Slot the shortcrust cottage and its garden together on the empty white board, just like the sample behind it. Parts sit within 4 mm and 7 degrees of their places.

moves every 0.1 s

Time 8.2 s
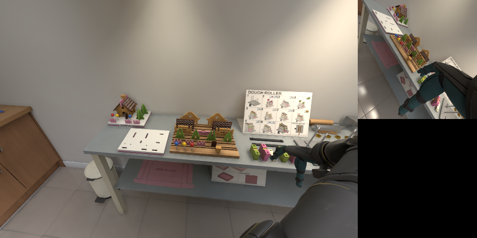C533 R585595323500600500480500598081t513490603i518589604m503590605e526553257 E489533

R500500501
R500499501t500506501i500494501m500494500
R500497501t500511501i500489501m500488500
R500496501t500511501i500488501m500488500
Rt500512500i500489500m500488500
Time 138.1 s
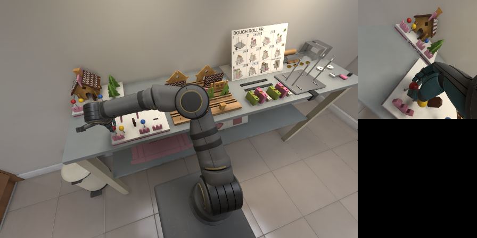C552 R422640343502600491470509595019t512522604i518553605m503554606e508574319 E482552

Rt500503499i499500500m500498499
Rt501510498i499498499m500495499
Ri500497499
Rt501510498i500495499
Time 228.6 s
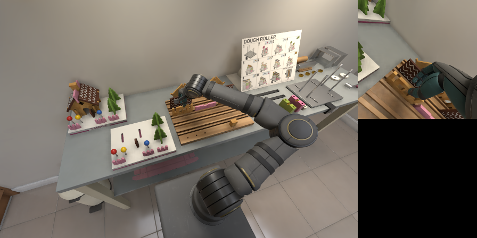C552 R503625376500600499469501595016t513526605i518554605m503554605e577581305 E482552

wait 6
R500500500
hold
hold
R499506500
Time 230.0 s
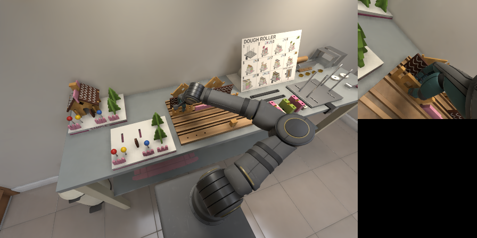C552 R502633376500600499469501595015t513525605i518554605m504553605e577582307 E482552

R500524500i500496500m500495500e502509503
R500513500t500505500i500496500m500495500
Rt500505500i500496500m500495500
Rt500501500i500496500m500500499
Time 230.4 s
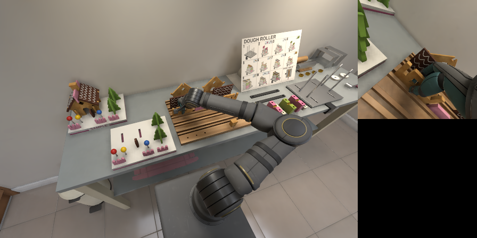C552 R502639376500600500469500595005t513530605i518548605m503548606e577584307 E482552

Rt500500499m500501499
Rt501507498i500498499m500497499
R500499500t501513496i500495498m500495499
R500494500t501516494i499492496m500494498
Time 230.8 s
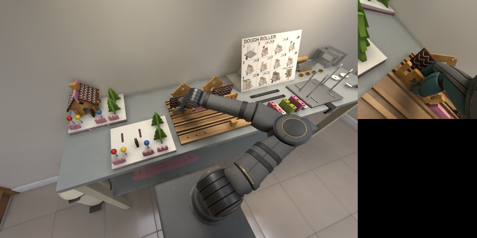C552 R502639376500600499469501595004t513532605i518548605m503548606e577584307 E482552

R500486500m500494497
R500471500t501514495
R500457500m501493497e499490495
R498447499500498500500e497490497
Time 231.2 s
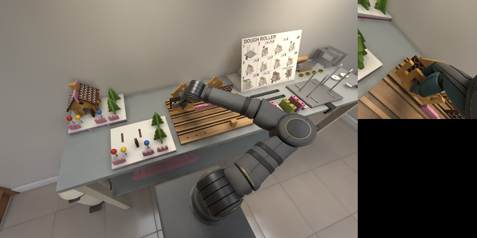C552 R502627376500600500469500595003t513532604i517548605m503548605e577582306 E482552

R493445497500496500500
R482452491500491500500
R473462486500486500500
R467475483500482500500
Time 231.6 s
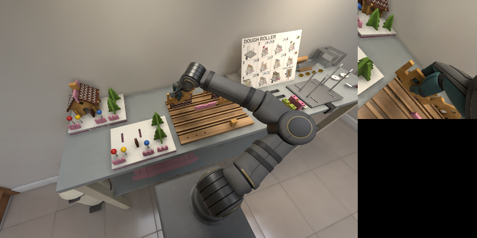C552 R495611372500600500458500591003t513532605i517548605m504548605e574578307 E482552

R466485483500480500500
R467492483500479500500e491507517
R467496484500479500500
R467499484500479500500
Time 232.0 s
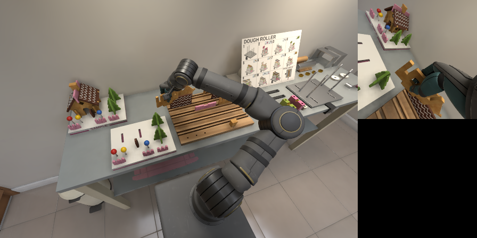C552 R483608366501600500436500576003t513532605i517548605m504548605e571579312 E482552

R467501483500479500500
R467502482500478500500
R467503483499478501500
R467504483499478501500e483511520
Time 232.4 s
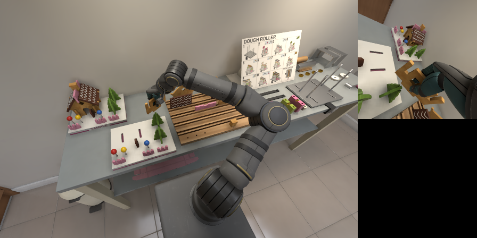C552 R471609359500600500417500556003t513532605i517548605m504548605e566581318 E482552

R467504484500479501500e481512520
R467505483500479500500e480511519
R468505483500479500500e478509518
R468506483500479500500e476509518
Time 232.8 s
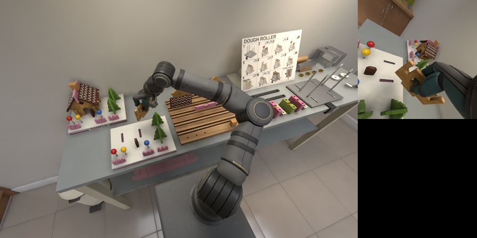C552 R459610353501600500405501532003t513532605i517548605m504548605e558585326 E482552

R468507483500479500500
R468508484500479500500
R468509484500479500500
R468510484500479501500
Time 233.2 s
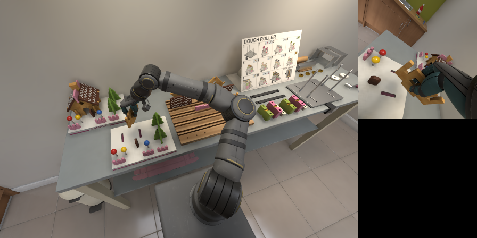C552 R447614347501600500400501505003t513532605i517548605m504547605e548588331 E482552

R469513483500478501500
R469516483500478501500e468516512
R470521484500479500500e467518511
R472529486500483500500e470520509
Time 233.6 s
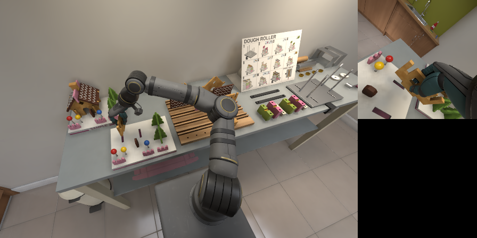C552 R436620341500600500402500478003t513532605i517548605m504547605e537593336 E482552

R476536488500487500500
R485533492500492500500
R493524495
R499512499
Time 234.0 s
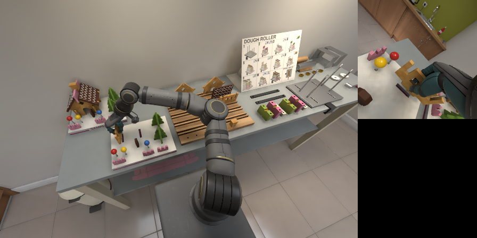C552 R430631338501600500405501469003t513532605i517548605m504547605e530598338 E482552

Rt501513495m500493496
hold
hold
hold
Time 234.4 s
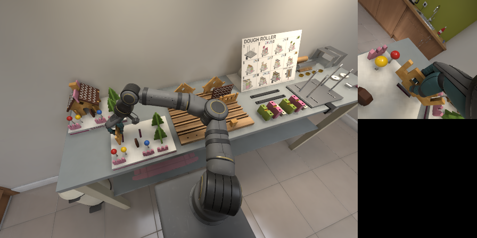C552 R430632338501600500405501469003t513532605i517548605m504547605e530599338 E482552

hold
hold
R500500500
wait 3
R501499500
R501499500500499500500
R501500500
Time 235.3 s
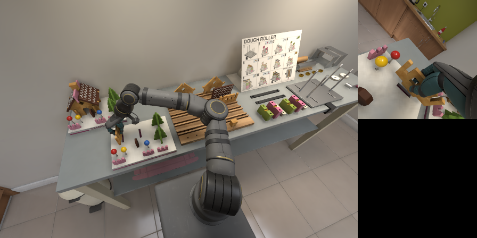C552 R430632338501600500405501469003t513532605i517548605m503547605e530599338 E482552

R501501500500498500500
R500501500500498499500
R500500500500498499500t499514495m500494497
R500500500500498499500
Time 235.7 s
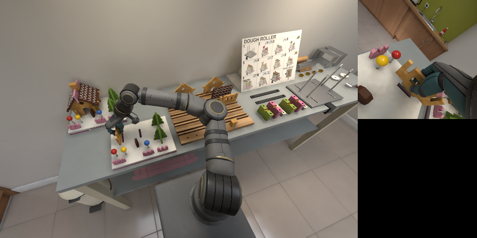C552 R430633338501600500406501466003t513532605i517548605m503547605e530599338 E482552

R501500500500498500500
R501500500500498500500
R501500500500498500500
R501500500500498499500
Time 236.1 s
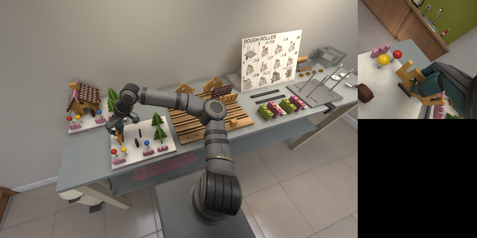C552 R430633338502600500407502464003t512532605i517548605m503547605e529599338 E482552

R501500500500497499500
hold
R500501500500498500500
R500501500500498499500
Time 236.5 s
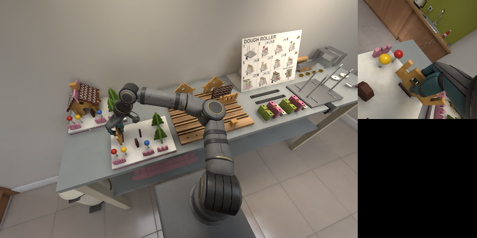C552 R430633338502600500408502461003t512532605i517548605m503547605e528599338 E482552

R501503500
R501504500
R501506500
R501506500
